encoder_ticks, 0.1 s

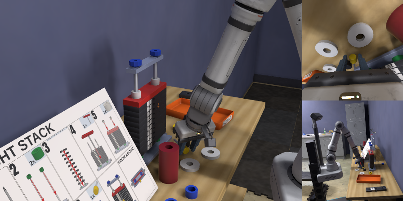R joints 3 17 143 -78 20 127, 424 -92 841, 23 -34 -91, 82 57 0, 33. Torso joints 439. Camera 347 801 1378, 19 -90 -39, -98 -21 0
2082,2240,3680,1163,2272,3492,33,439

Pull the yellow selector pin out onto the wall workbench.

2082,2240,3680,1163,2272,3492,50,439
